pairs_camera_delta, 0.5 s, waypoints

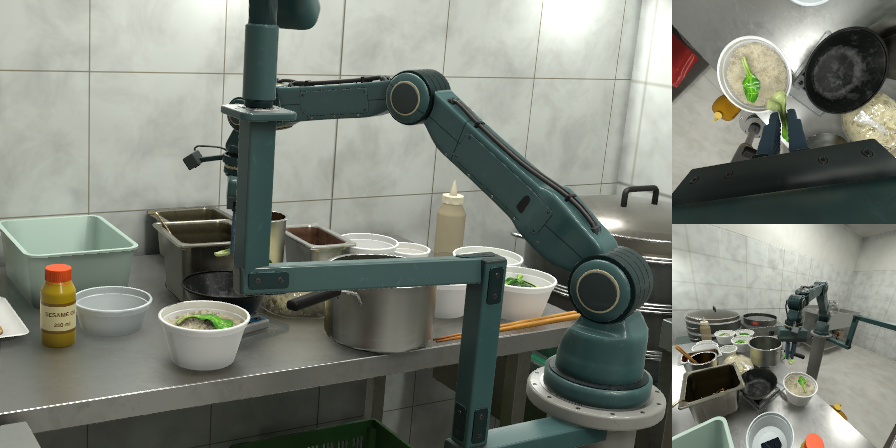R -163 35 1609, -11 96 25, -11 -26 96, 11. Camera 1409, 7 -97 -24

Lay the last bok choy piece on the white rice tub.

position x=-62 y=+70 z=-13 rotation rx=+0.3 ry=+1.2 rz=-0.1 grip=-1
